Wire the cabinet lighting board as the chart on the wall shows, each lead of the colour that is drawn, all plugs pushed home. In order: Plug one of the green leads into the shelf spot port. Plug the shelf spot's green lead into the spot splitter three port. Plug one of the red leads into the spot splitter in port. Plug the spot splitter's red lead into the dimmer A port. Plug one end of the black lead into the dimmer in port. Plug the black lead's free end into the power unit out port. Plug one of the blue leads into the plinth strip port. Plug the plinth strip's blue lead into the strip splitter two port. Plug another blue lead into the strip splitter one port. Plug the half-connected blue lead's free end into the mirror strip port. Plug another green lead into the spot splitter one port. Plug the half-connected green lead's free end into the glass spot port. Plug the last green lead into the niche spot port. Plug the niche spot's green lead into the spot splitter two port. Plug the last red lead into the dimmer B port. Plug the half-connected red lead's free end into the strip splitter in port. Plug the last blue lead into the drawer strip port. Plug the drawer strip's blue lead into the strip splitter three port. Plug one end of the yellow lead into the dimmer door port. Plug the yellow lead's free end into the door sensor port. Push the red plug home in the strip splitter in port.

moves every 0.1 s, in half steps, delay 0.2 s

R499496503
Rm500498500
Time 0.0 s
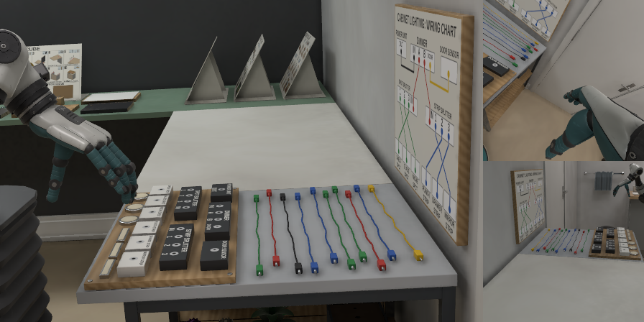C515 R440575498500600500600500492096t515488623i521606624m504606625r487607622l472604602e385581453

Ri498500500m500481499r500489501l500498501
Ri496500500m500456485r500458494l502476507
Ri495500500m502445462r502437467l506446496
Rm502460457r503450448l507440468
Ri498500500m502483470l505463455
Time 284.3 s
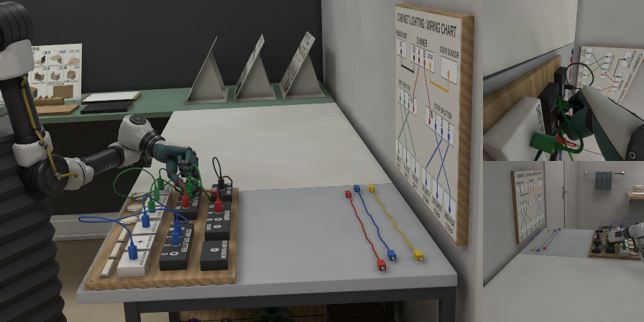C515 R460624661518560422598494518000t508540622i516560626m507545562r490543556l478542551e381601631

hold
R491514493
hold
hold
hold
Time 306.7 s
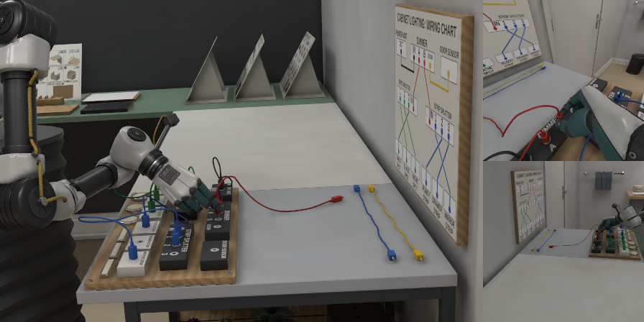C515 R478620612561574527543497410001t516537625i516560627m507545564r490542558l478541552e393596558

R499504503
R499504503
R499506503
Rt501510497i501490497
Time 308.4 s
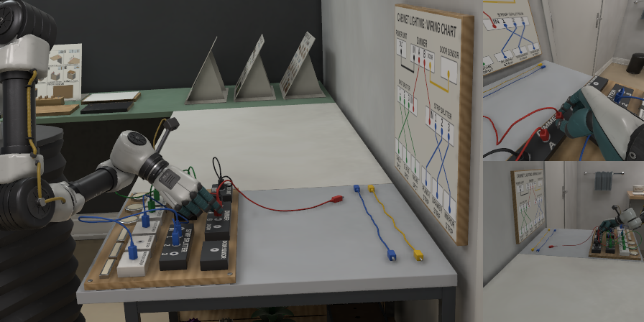C515 R478622612562574527543497410000t516538624i519559627m507545563r490543556l478542551e392596559

R499516504
R499518503
R499520503
R499522503
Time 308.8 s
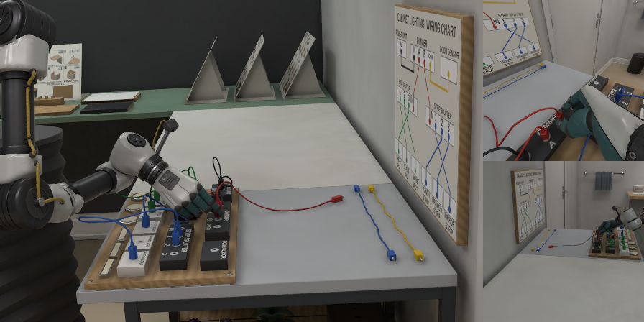C515 R478623613562573527543497410000t516539624i518560627m507545563r490543556l478542551e392596559

R501518504
R500506506
R498506507
R498506505
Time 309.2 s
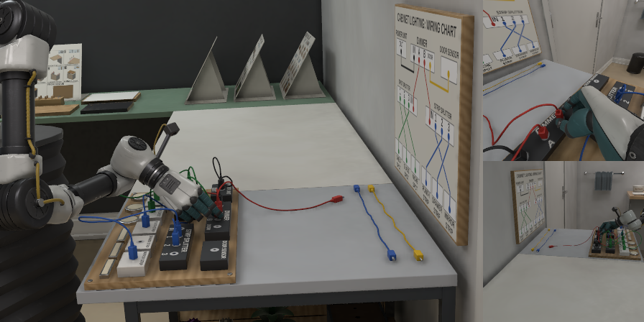C515 R478625612562574527543497410000t516539624i518560627m507545563r490543556l478542551e391596559

R497506503i503471487
hold
hold
hold
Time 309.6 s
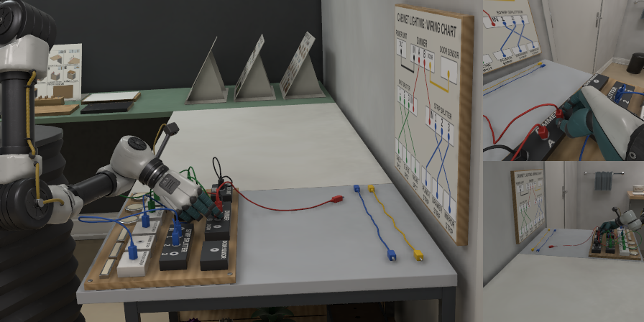C515 R478624613562574527543497410000t516539624i517561627m507545563r490543556l478542551e391596559

hold
R499502504t502512496i502485495
R499498504t500501500i500499500
Rt500498500i500502500
Rt500496500i499503500
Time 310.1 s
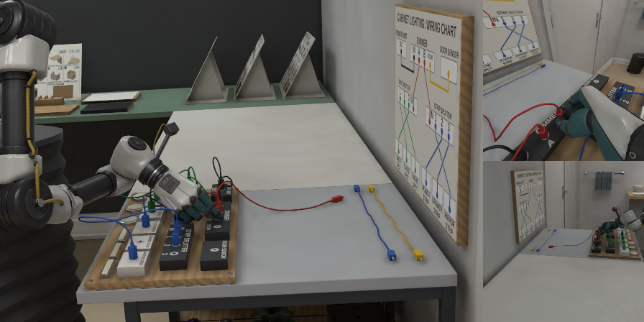C515 R478624612562574527543497410000t516539624i517561627m507545563r490543556l478542551e391596559

R501498504t500494500i499503499m500500502r500499502l500499501
Rt499493500i499501498m500499507r500498504l500500503
Ri499500498m500500505r500499503l500499504
R498494501i499498499m500497505r500499506l501497504
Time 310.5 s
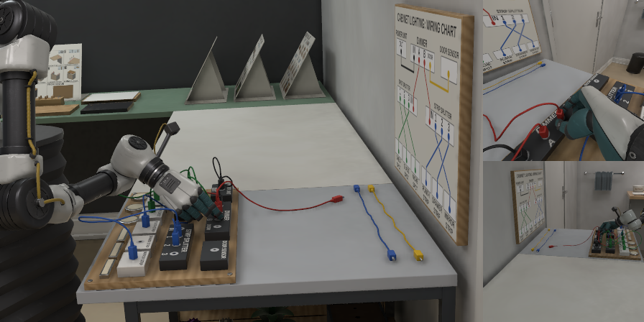C515 R478624613561574527543497410004t516535624i516565627m507545563r490543556l478541551e391596559

R500484500t499498501i500498500m500499504l501498504
R501472497t499503501i500497501m499500505r500499505l501499504
R503462497i501496500r500500503
R503462497t500506500i500495500r500500502
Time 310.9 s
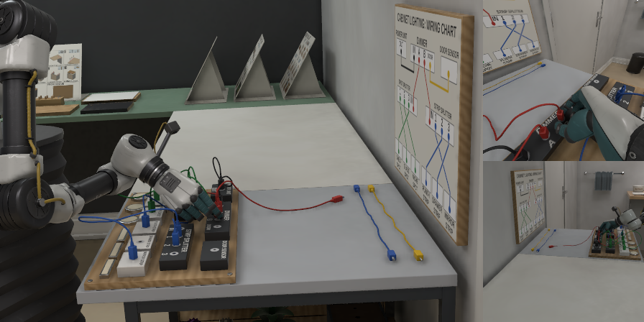C515 R478624613561574527543498410008t515530624i515565625m507542570r490541563l479539557e392596559

R502472499t500506500i500494500m500500501
Rt500506500i500495500
Rt500505500i501494500
Rt500506500i501494500
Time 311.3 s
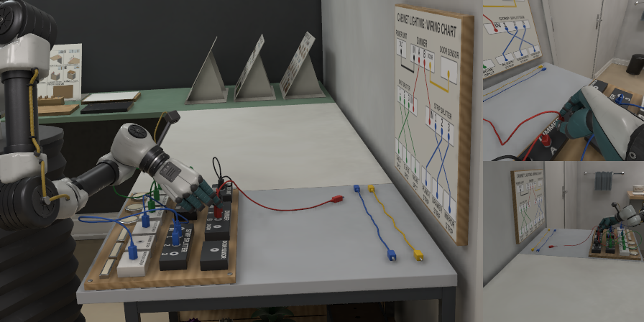C515 R479617612561574527543498410000t515536625i516559626m506543574r490540566l479539559e395595557

R499500503t501506498i501495498
Rt501515495i502486495m500500498r500500498l500501498
R499504503t502522491i504479491m500500497r500500497l501500497
R499506503t502523491i504478491m500500497r500500497l501500497
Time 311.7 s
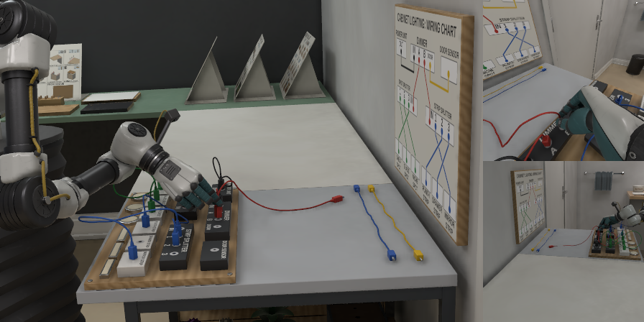C515 R479617612561574527543497410000t515539626i516556627m506543574r490540566l479539559e395595557

R499508504m500500497r500500497l501500498
R499510504m500500497r500500497l500500498
R499512504m500500497r500500497l500500498
R499512503
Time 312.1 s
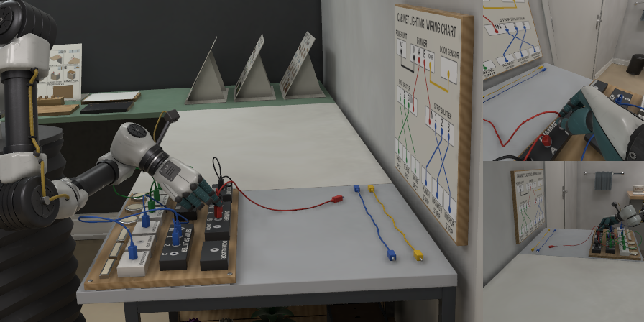C515 R479617612562574527543497410000t515541625i516556626m506543571r490540562l479539556e394595557

R499514503m500500497r500501497l500501498
R499516503
R499518503m500500497r500501498l500501498
R499518503
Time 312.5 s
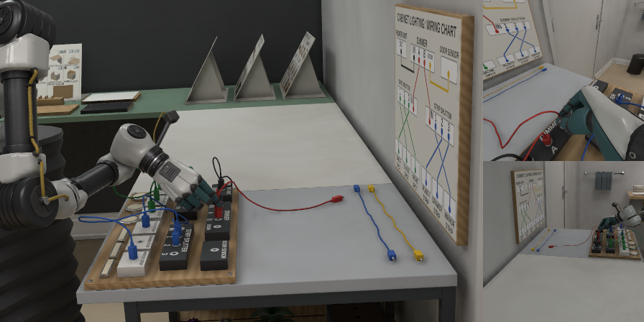C515 R479618612562573527543497410000t517541625i516556626m506544567r490540559l479540554e394596558

Rm500501498r499501498l500501499
hold
hold
R499514503
R498512501
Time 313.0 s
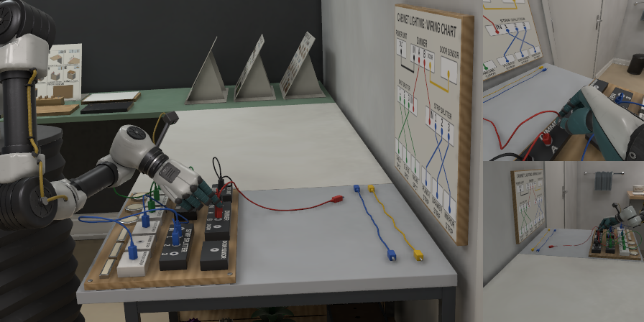C515 R479618612563573527543497410000t517541625i516556626m506545564r490542556l478541551e394596558

R498514501
R498516501
hold
R501512502
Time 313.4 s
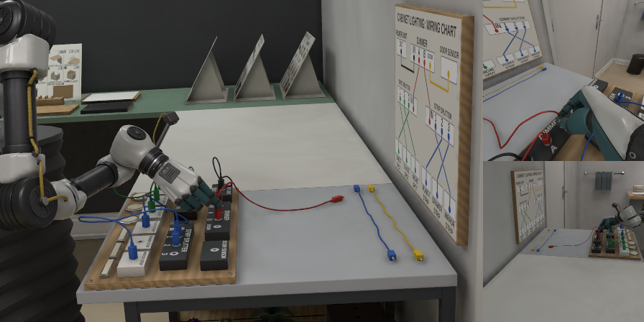C515 R479619612562574527543497410000t517541625i516556626m506545564r490542556l478541551e394596558

hold
R501512504
R500512506
hold
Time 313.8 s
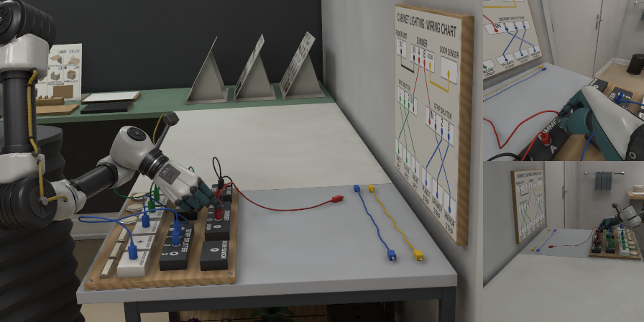C515 R479619612562573527543497410000t517541625i516556626m506545564r490542556l478541551e394596558

R499512504
hold
R501512502
hold
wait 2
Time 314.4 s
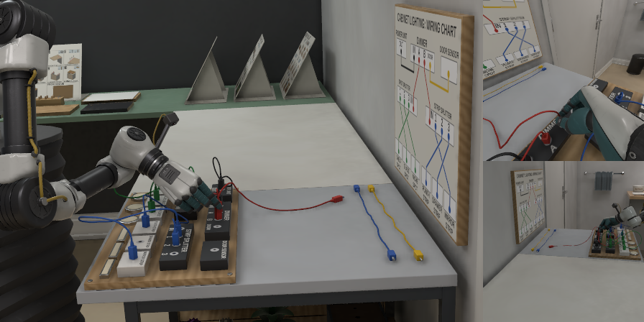C515 R479619612562573527543497410000t517541625i516556626m506545564r490542556l478541551e393596558

R499504504t499518493i503481492r500501500
R499498504t498506497i501492497m500499503r500500502l501499503
Rt498492499i500505499m500499508r500499505
R501498504t498487499i499509499m500499509r500498508l501498506
Rt499487500i499510499l500499505
R499496503t499492500i499508500r500499505
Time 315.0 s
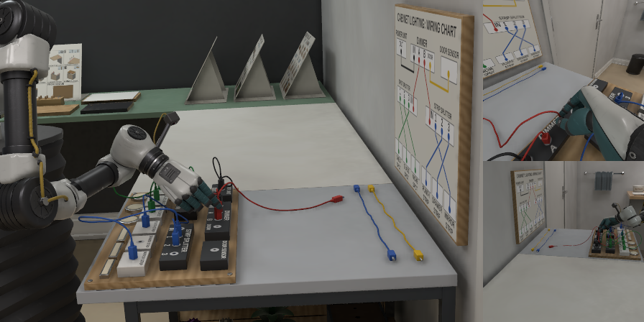C515 R479619612561574527543497410000t516539624i516557626m506544567r490542559l479540554e394596558

Rt500498500i500503500m500500501r500500502l500500502
R496492499i500500501m500500501
R485472495i500499500
R476444492
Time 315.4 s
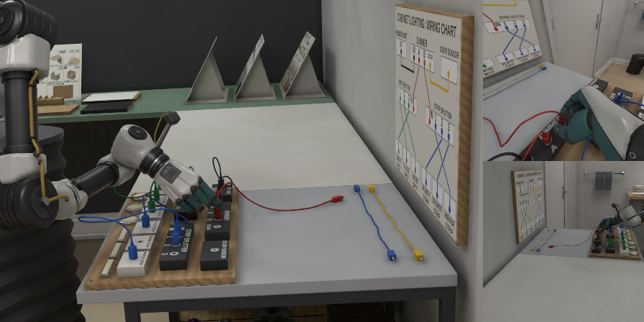C515 R479619612561574527543498410012t515528624i515567625m506543574r490540566l479539559e394596558

R480408497499500498500
R496384506498498494500
R523374522496498482500
R547382536495500474500
